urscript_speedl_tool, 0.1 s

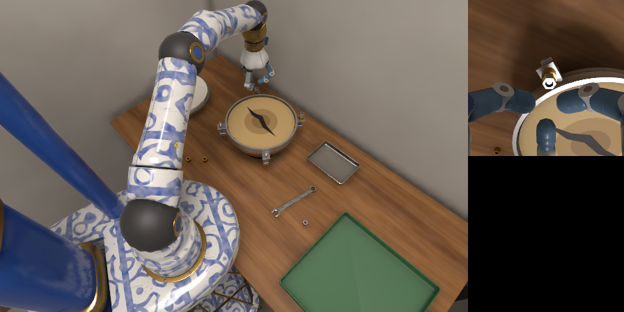R 21 712 773, -1 100 -2, 57 -1 -82, 22, tips 0 -19 133, 17 10 133, -16 9 133. Base. Camera 1642, -6 83 55, 100 7 0

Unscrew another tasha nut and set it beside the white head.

speedl(in_tool([0.008, 0.004, 0.011, 0.00, 0.02, 0.03]), a=5)
rq_move(216)
set_thumb([0.000, 0.000, 0.000])
set_index([0.000, 0.000, 0.000])
set_middle([0.000, 0.000, 0.000])
set_base([0.000, 0.000, 0.00])
